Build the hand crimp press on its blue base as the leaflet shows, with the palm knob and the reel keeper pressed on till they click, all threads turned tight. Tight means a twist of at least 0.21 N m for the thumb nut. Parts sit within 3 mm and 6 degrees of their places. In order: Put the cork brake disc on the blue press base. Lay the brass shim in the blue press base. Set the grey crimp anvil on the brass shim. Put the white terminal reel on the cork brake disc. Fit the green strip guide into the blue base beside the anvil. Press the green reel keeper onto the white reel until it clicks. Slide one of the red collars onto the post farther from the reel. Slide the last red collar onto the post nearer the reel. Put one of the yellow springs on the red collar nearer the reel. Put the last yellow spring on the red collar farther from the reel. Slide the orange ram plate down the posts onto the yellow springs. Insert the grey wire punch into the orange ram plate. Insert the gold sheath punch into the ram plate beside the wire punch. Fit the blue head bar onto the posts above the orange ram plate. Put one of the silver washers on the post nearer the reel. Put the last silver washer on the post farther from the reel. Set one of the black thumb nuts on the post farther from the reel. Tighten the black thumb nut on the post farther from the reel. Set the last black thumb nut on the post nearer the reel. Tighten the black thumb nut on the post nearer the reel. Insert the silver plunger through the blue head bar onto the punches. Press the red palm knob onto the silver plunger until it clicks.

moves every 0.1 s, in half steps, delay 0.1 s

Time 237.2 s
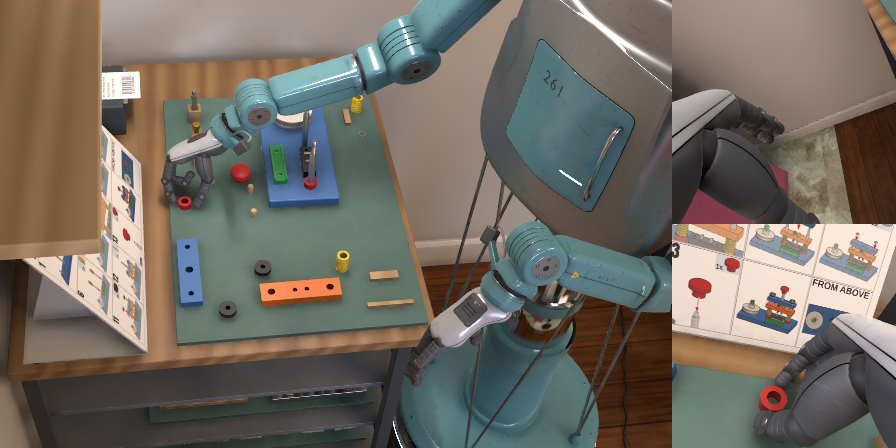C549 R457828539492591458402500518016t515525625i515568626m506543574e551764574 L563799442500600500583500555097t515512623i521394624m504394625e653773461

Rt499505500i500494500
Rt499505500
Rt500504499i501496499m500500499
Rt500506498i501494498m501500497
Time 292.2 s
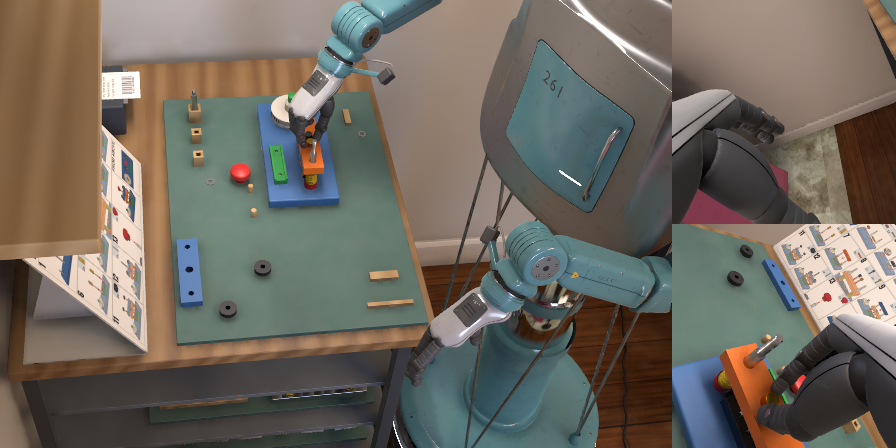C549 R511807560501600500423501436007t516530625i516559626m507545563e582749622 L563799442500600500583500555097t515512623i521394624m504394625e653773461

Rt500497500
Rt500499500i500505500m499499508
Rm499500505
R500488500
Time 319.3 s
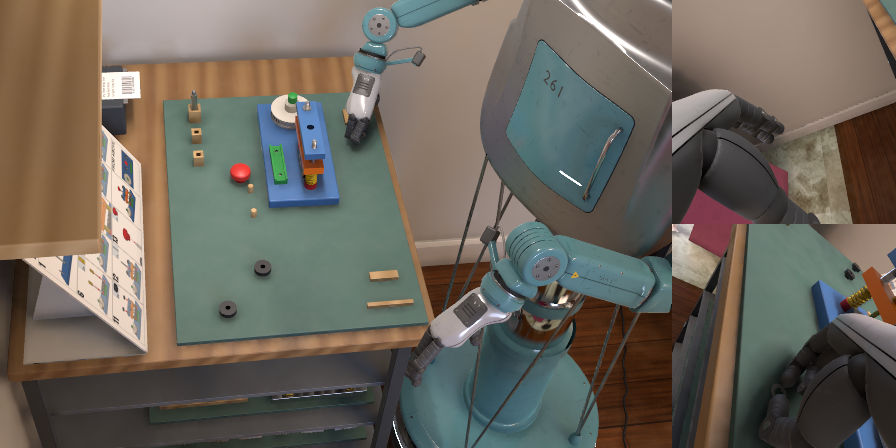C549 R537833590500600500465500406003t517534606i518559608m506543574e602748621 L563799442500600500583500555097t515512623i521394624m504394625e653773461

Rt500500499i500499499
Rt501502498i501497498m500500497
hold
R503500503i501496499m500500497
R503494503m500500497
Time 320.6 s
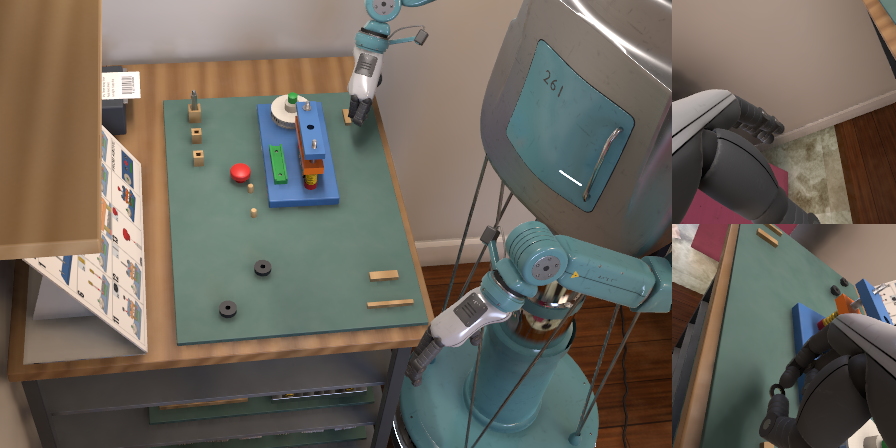C549 R536817589500600501468501405003t518533606i518558608m506544565e604741626 L563799442500600500583500555097t515512623i521394624m504394625e653773461

R448448416498470499500m500501500
R446452412500468500500t500502499i500497499m500501501
R446452412499468502500m500500502
R446454412497468500500
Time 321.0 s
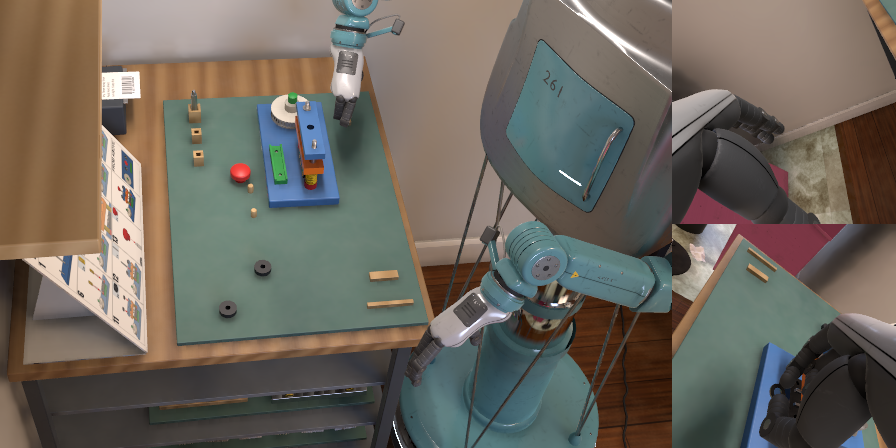C549 R526805572500600501488501401003t518533606i518558608m506544565e587741629 L563799442500600500583500555097t515512623i521394624m504394625e653773461

R448454416498470499500m500500502
R451456422500472500500
R462474439500478500500
R478506463500486500500t500503499
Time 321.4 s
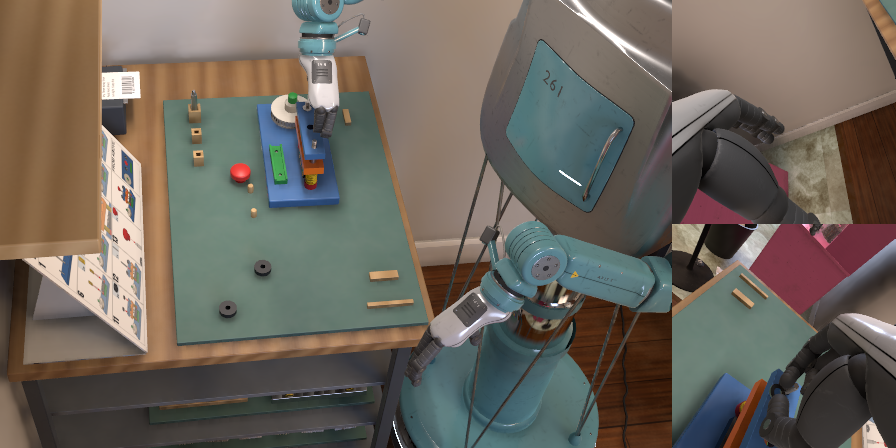C549 R515796555500600501510501401003t518533606i518558608m506544567e563741624 L563799442500600500583500555097t515512623i521394624m504394625e653773461

R490520484
R497514495497498500500t500504498i501496498m500500499
Rt500502499i500497499
Rm500499500
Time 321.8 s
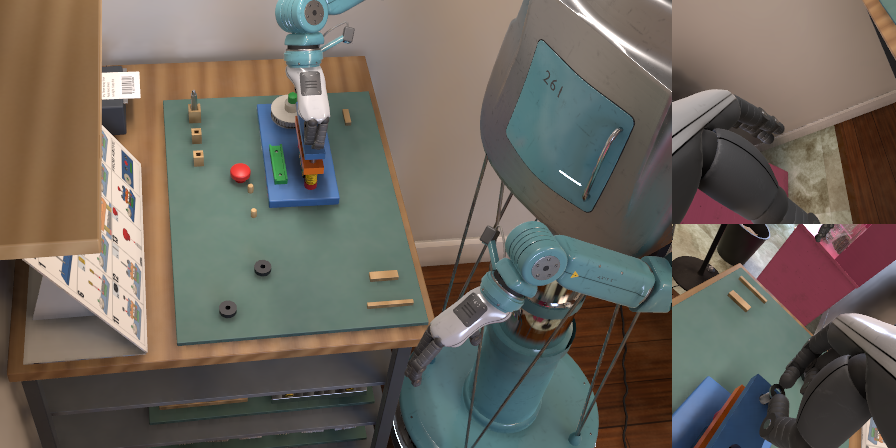C549 R512797550500600501517501401003t517534607i518558608m506544567e557743620 L563799442500600500583500555097t515512623i521394624m504394625e653773461

Rm500500501
hold
R501502498
R501506498
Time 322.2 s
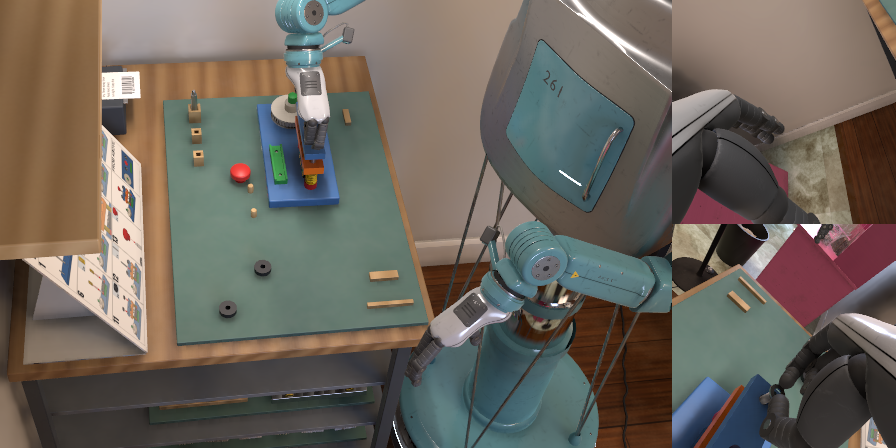C549 R512797549500600500517500401003t517533607i518558608m507544567e557743619 L563799442500600500583500555097t515512623i521394624m504394625e653773461

R498506499
R498506499
hold
R500502500
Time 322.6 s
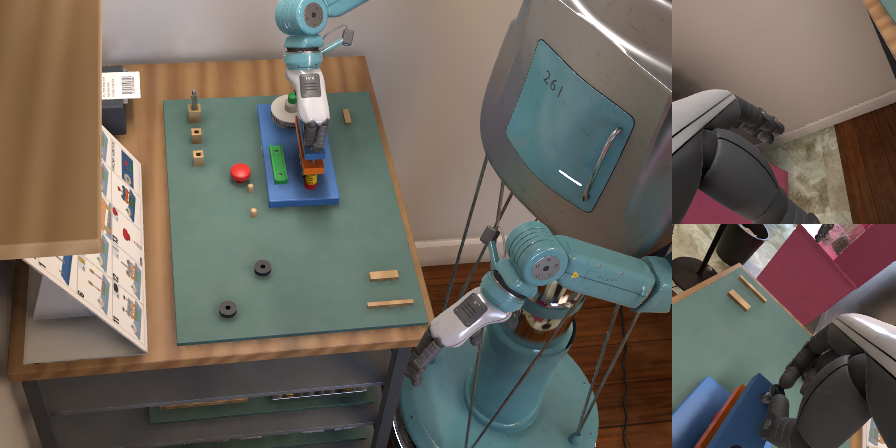C549 R512799549500600500517500401003t517533607i518558608m507544568e557744619 L563799442500600500583500555097t515512623i521394624m504394625e653773461

hold
R500502500
hold
R502502501
hold
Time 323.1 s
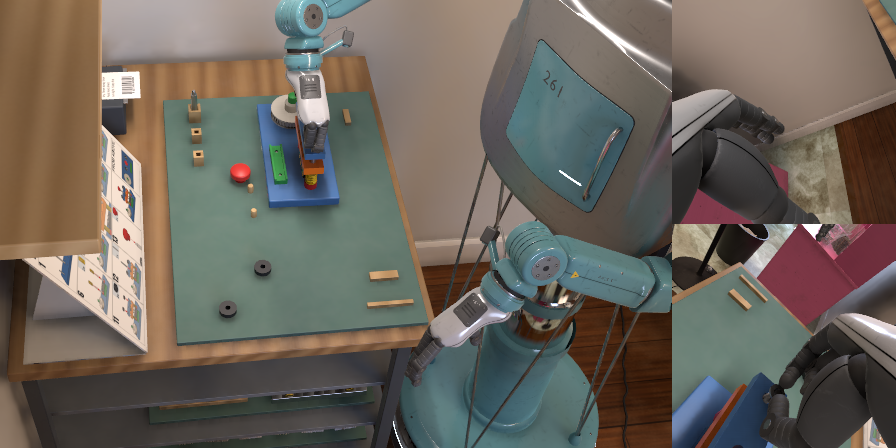C549 R512799549500600500517500401003t517533607i518558608m507544568e558744619 L563799442500600500583500555097t515512623i521394624m504394625e653773461

R500502500
R500504500
R500506500
R500510500
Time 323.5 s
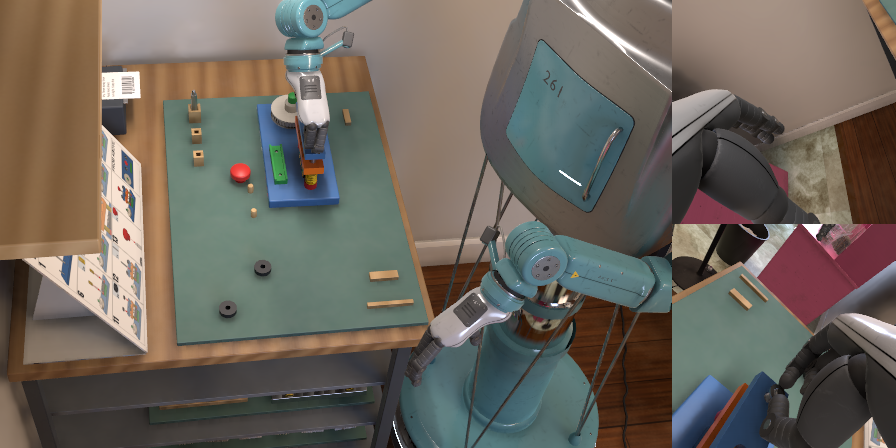C549 R512800549500600500517500401003t517533607i518558608m507544568e558744619 L563799442500600500583500555097t515512623i521394624m504394625e653773461

R500514500
R500514500
R500510500
hold
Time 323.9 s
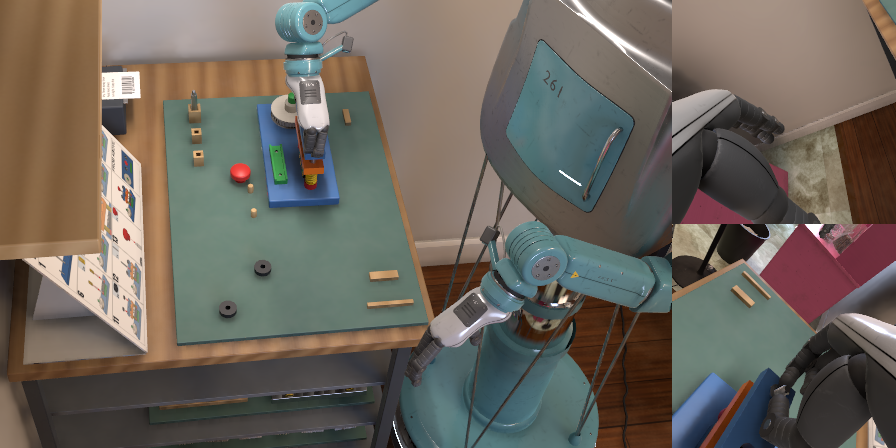C549 R512802549500600500517500401003t517533607i518558608m507544568e558745618 L563799442500600500583500555097t515512623i521394624m504394625e653773461

hold
hold
Rt500501500i500499500
Rt500499500i500501500
Rt500498500i500502500
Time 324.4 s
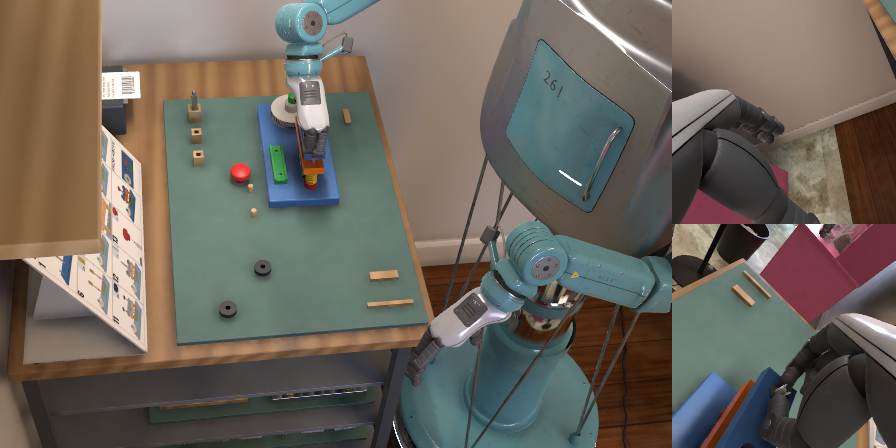C549 R512803549500600500517500401003t517533607i518558608m507544568e558745618 L563799442500600500583500555097t515512623i521394624m504394625e653773461

Rt500497500i500503500
Rt500497500i499503500
Rt500494501i499508500m500500501
Rt500497500i499508500m500500504
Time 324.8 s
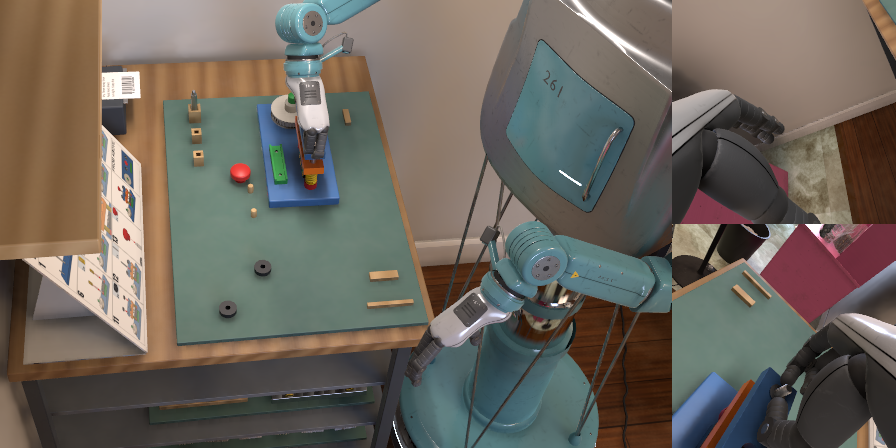C549 R512803549500600500517500401007t517530607i518561608m507544568e558745618 L563799442500600500583500555097t515512623i521394624m504394625e653773461

Ri499507500m500499505
Rm500500505
R500496500i500502500
R498476499i500499500
